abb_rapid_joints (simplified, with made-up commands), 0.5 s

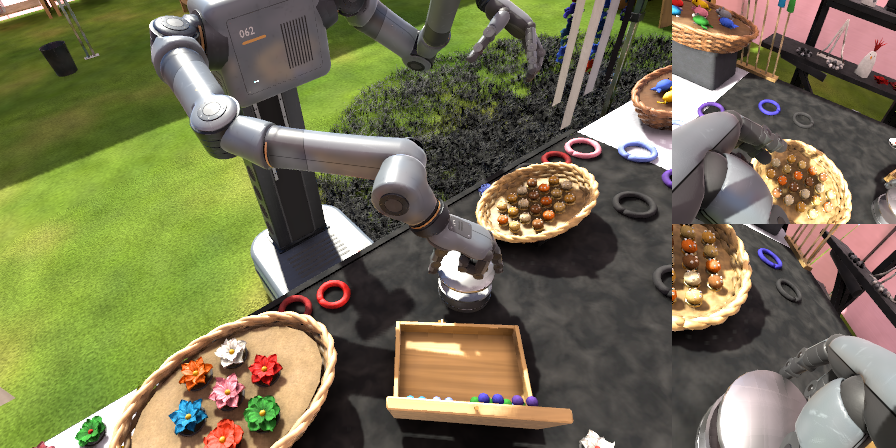R joints 73 22 -63 51 77 -48 -6, 754 -2 74, 2 1 -100, 71 70 2, 64, tips 16 -8 123, 29 101 125, 6 45 65, -13 42 58. L joints 7 44 19 135 55 -88 82, 528 300 276, 32 -69 -66, -81 -55 19, 96, tips 17 13 122, 29 -106 124, 6 -107 125, -18 -107 121. Torso joints 561. Camera 1076 -382 662, -66 31 -68, 53 84 -14
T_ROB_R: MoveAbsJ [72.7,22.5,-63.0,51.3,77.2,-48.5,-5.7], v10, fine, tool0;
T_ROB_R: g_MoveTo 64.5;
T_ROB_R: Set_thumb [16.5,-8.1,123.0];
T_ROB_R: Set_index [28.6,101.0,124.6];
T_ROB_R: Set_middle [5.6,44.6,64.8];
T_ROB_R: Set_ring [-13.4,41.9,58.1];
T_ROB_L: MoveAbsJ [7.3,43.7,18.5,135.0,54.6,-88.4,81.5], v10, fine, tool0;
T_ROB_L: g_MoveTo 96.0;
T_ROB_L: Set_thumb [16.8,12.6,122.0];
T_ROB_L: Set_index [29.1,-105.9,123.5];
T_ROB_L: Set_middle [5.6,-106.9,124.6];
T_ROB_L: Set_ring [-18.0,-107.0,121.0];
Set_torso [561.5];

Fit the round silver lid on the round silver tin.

T_ROB_R: MoveAbsJ [70.9,19.5,-63.3,47.1,76.9,-45.7,-8.1], v80, fine, tool0;
T_ROB_R: g_MoveTo 49.4;
T_ROB_R: Set_thumb [17.6,0.9,125.0];
T_ROB_R: Set_index [27.7,93.3,126.3];
T_ROB_R: Set_middle [5.6,44.7,64.8];
T_ROB_R: Set_ring [-13.3,41.9,58.0];
